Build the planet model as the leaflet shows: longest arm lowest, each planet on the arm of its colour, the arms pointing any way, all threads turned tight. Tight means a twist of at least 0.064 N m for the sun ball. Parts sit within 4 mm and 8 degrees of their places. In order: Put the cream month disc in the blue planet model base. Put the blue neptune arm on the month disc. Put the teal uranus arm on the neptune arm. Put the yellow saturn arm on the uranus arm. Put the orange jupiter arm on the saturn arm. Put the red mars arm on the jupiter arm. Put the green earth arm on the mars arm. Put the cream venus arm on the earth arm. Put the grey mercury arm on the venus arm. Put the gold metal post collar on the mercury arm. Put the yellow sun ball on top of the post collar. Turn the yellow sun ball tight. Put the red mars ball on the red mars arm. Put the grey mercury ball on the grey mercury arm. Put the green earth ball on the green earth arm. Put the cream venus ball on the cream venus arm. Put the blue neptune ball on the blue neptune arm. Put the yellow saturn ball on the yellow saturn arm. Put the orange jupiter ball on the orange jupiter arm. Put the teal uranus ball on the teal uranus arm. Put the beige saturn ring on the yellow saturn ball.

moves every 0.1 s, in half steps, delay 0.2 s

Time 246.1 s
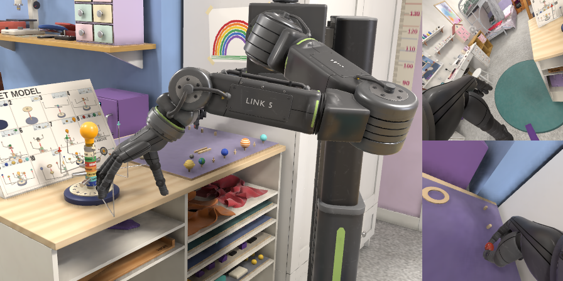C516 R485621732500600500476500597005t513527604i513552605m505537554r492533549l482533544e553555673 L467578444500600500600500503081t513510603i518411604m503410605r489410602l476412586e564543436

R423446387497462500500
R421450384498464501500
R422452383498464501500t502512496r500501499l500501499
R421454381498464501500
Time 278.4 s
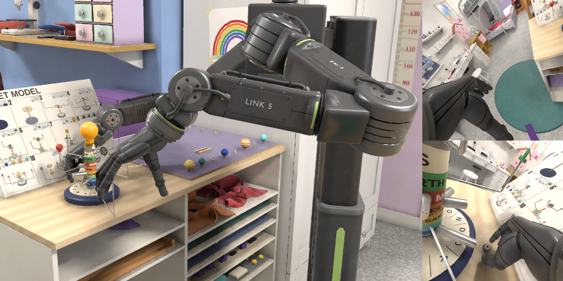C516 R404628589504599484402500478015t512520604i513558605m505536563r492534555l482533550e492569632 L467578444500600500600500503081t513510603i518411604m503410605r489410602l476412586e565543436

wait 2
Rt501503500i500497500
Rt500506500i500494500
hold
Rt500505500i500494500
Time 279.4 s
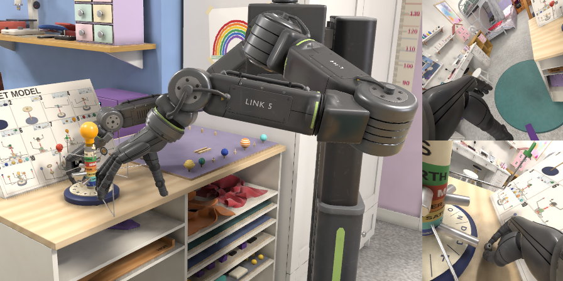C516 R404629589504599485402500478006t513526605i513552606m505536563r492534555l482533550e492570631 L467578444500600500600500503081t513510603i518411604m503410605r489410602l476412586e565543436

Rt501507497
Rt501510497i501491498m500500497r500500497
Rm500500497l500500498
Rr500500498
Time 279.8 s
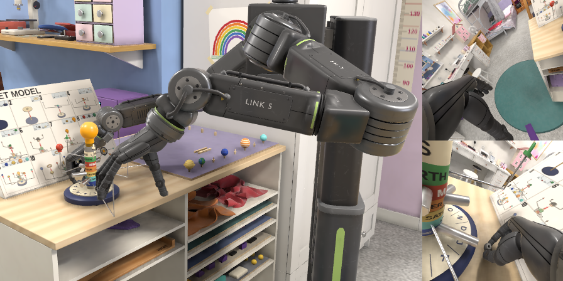C516 R404629589504599485402500478004t512526604i513550605m505537560r492534553l482533548e492570631 L467578444500600500600500503081t513510603i518411604m503410605r489410602l476412586e565543436

Rm500500497r500500498l500500498
Ri502490497r500500498l500501498
Rm500500497r500500498
R501496502
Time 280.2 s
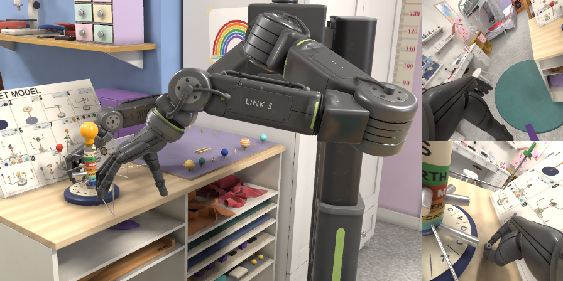C516 R404629589504599485402500478004t513527604i513550606m506537557r492534551l482533546e492570631 L467578444500600500600500503081t513510603i518411604m503410605r489410602l476412586e565543436

R503490503
R501484504m500501499r500501499l500501499
R501482504
R501484504
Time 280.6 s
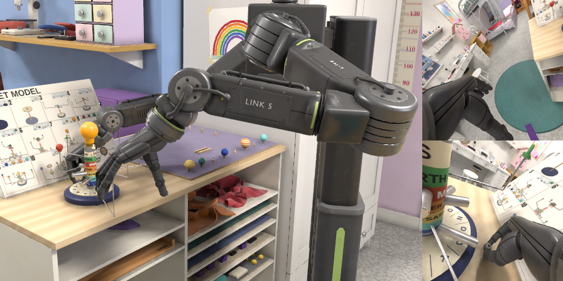C516 R404628589504599485402500478004t512527604i514550606m506537555r492534549l482534545e492570631 L467578444500600500600500503081t513510603i518411604m503410605r489410602l476412586e565543436

hold
Rr499501499
hold
hold
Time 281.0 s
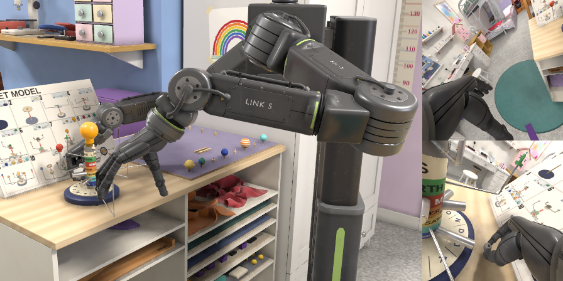C516 R404626590504599485402500478004t512527604i514550606m506538554r492535549l482535544e492569632 L467578444500600500600500503081t513510603i518411604m503410605r489410602l476412586e565543436

R500484506501498502500
R496470508504498502500
R493450514508496504500
R489436517511496504500e487470522
R487426522514496504500
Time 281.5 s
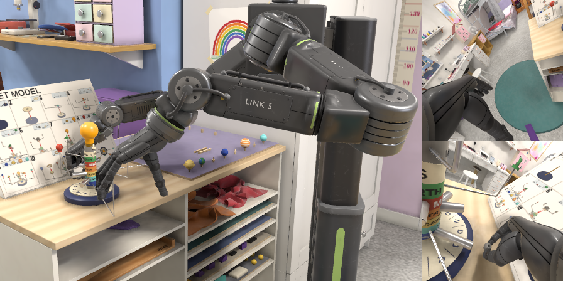C516 R403624590503599485403500477004t512527604i514550606m506538554r491535548l482535544e492569633 L467578444500600500600500503081t513510603i518411604m503410605r489410602l476412586e565543436

R487424522513496503500
R487424522513496503500
R487422524514496504500t502509498
R494424534515494506500
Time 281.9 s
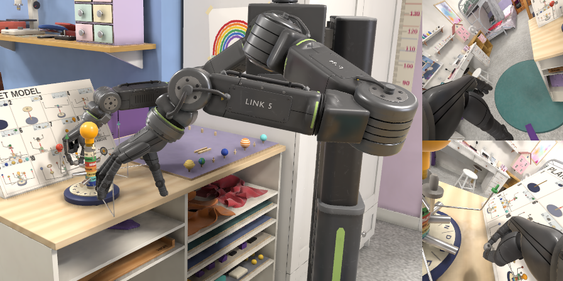C516 R401613593502600492403500475004t512527604i514550606m506538554r491535548l482535544e490564637 L467578444500600500600500503081t513510603i518411604m503410605r489410602l476412586e565543436

R504428549515492506500
R522442576516490510500
R540460600517490511500
R555480618517488514500
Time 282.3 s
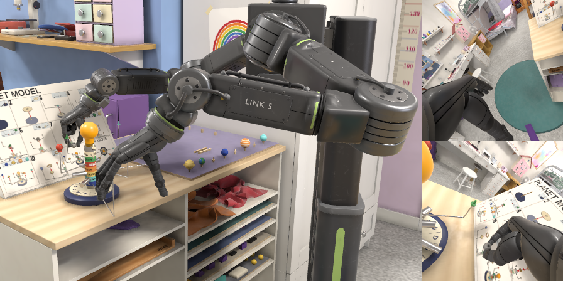C516 R399601599499600500404499472005t513527605i514550606m506538554r491535548l482535544e488559641 L467578444500600500600500503081t513510603i518411604m503410605r489410602l476412586e565543436

R563496625517488514500
R572510623517486517500e594482593
R578522617520488520500
R589534608521490522500
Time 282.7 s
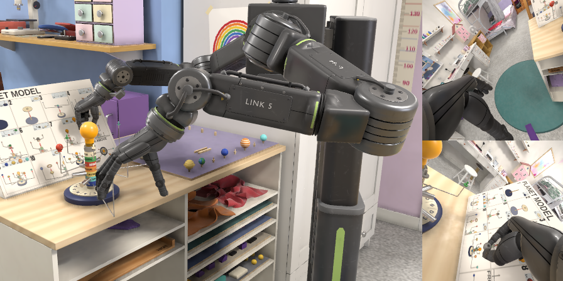C516 R406596616491599510406495466005t513527605i514550606m506538554r491535548l482535544e498556655 L467578444500600500600500503081t513510603i518411604m503410605r489410602l476412586e565543436

R597542596522494523500
R607550577526500522500
R613558557529506522500
R612558531534514519500
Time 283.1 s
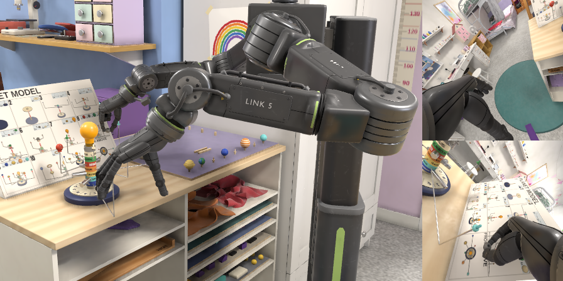C516 R419601634478595520409488460004t514527605i514550606m506538554r491535548l482535544e516554668 L467578444500600500600500503081t513510603i518411604m503410605r489410602l476412586e565543436

R611556511534522516500
R611550498535528510500
R612546497536530506500
R621542500537528503500
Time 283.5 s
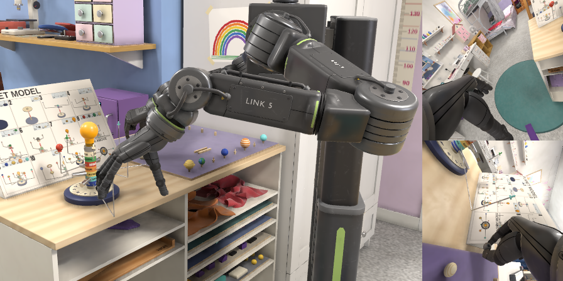C516 R437610642470587538408485463004t514527605i514550606m506538554r491535548l482535544e533556672 L467578444500600500600500503081t513510603i518411604m503410605r489410602l476412586e564543436

R626538509537524498500e550514494
R626534517535520494500e545502501
R617532521532516491500
R595532522529512491500
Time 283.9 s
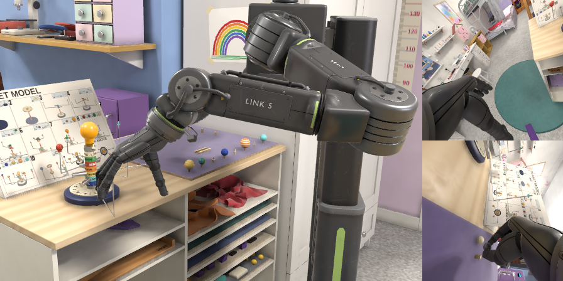C516 R456617643475577559404489474004t514527605i514550606m506538554r491535548l482535544e542560671 L467578444500600500600500503081t513510603i518411604m503410605r489410602l476412586e564543436

R569532517524508491500
R543530511518506493500
R524526506
R511524504
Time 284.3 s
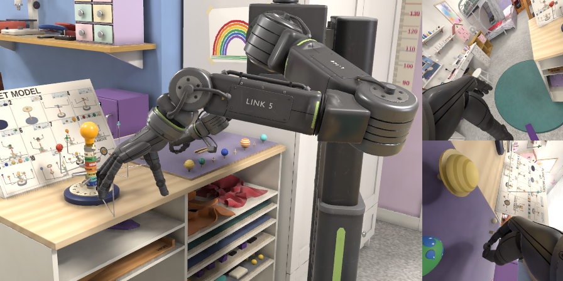C516 R473622646483567572402497479004t514527605i514550606m506538554r491535548l482535544e548560671 L467578444500600500600500503081t513510603i518411604m503410605r489410602l476412586e564543436

R504520502
hold
hold
hold
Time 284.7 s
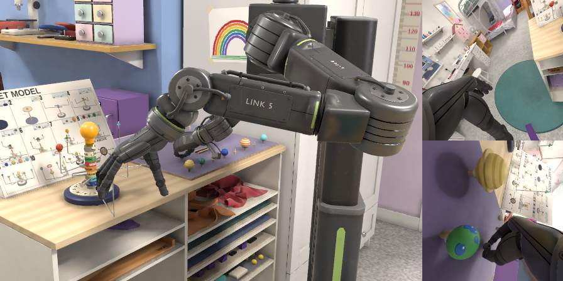C516 R476626647485564575402499481004t514527605i514550606m506538554r491535548l482535544e549562669 L467578444500600500600500503081t513510603i518411604m503410605r489410602l476412586e564543436

R500502500
hold
hold
Re510506494
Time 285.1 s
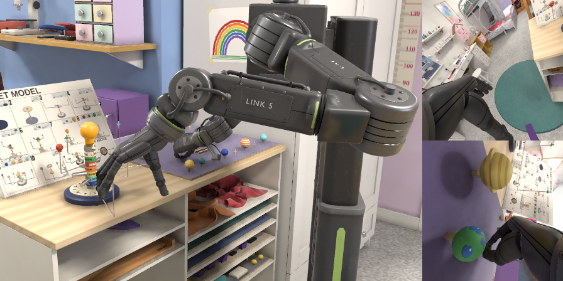C516 R476627647485564575402500481005t513527605i514550606m506538554r491535548l482535544e549562669 L467578444500600500600500503081t513510603i518411604m503410605r489410602l476412586e564543436

Re531520481
Re552534469
Re568544456
R501500502e576552441
